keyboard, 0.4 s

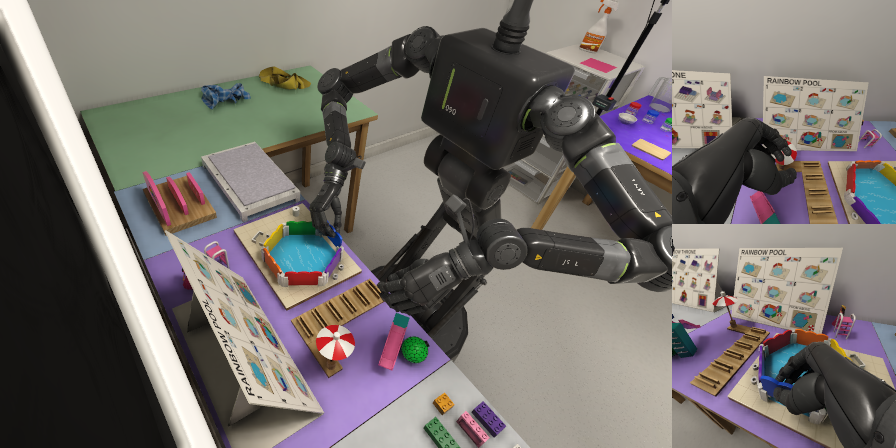R 55 798 786, 33 80 -50, -78 -6 -62, 2, tips 15 38 124, 21 55 125, 4 54 125, -12 54 121, -27 51 109. L 153 620 477, -49 76 42, 65 0 76, 18, tips 15 -30 125, 21 -63 125, 4 -63 126, -12 -63 122, -27 -65 109. Base. Camera 884, 5 70 71, 100 -8 0

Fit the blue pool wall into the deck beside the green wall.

R> a1 f4 k1 l1 x2 L> x1
